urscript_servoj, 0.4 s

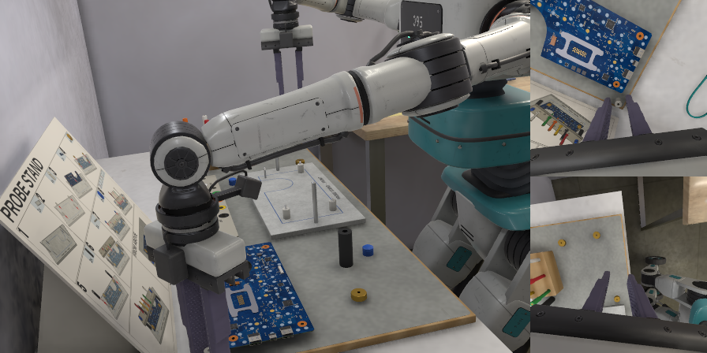R joints 103 78 -87 121 101 -103 -35, 352 -348 164, 0 0 -100, -98 18 0, 36. L joints 91 39 -109 35 -74 81 -146, 595 472 31, 0 0 -100, -64 77 0, 30. Torso joints 309. Base. Camera 550 1031 461, -7 -93 -35, -99 11 -9
servoj([1.8061, 1.3622, -1.5136, 2.1193, 1.7694, -1.7890, -0.6084]) # right
rq_move(183) # right
servoj([1.5964, 0.6892, -1.9052, 0.6159, -1.2966, 1.4055, -2.5446]) # left
rq_move(195) # left
set_torso([0.309])
set_base([0.000, 0.000, 0.0000])

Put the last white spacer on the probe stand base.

servoj([1.5920, 0.6923, -1.9050, 0.6223, -1.2976, 1.3987, -2.5414]) # left
rq_move(255) # left
set_base([0.000, 0.000, -0.0005])
